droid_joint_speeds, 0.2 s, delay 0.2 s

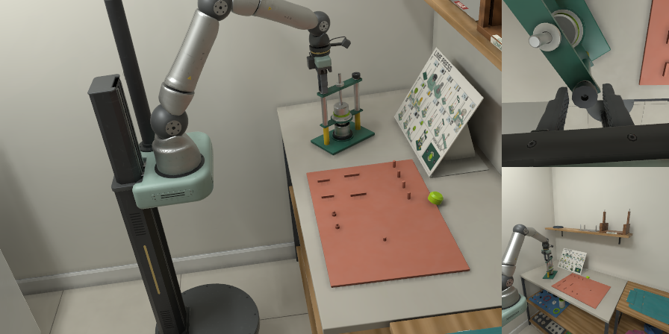R joints -18 27 3 92 -2 60 18, 549 183 243, 1 0 -100, 5 -100 0, 40. Torso joints 590. Base. Camera 310 -1575 1086, -2 84 -54, 99 -6 -13

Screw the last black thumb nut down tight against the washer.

[0.34, 0.04, 0.46, -0.01, -0.23, 0.03, -2.01, 0.64, 0.000, 0.000, 0.000, 0.00]
